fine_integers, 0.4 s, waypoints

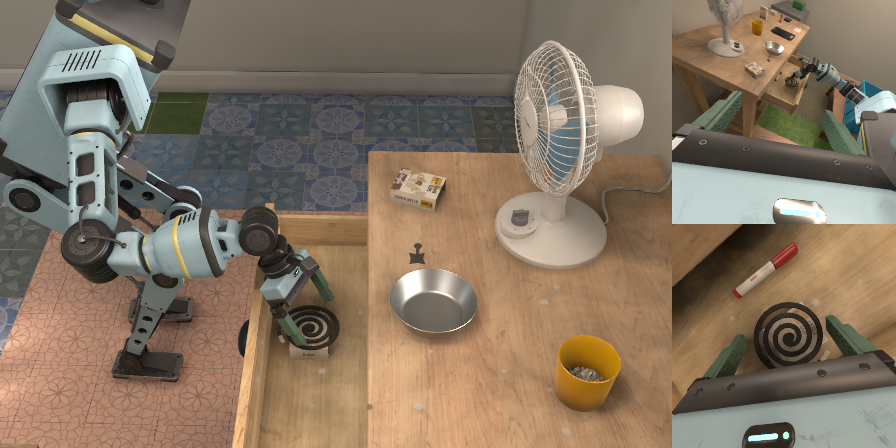R 527 -599 789, 45 -19 -87, -40 -92 -1, 110. L 479 83 1203, 21 -90 -37, -97 -25 6, 110. Camera 611 -1694 2017, -3 74 -67, 100 3 -1
52724,-59862,78945,28887,-5983,7604,11000,47946,8339,120332,17133,-12645,11017,11000

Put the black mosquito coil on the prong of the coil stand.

52732,-59950,77094,28851,-6051,7609,11000,47955,8328,120329,17133,-12643,11016,11000
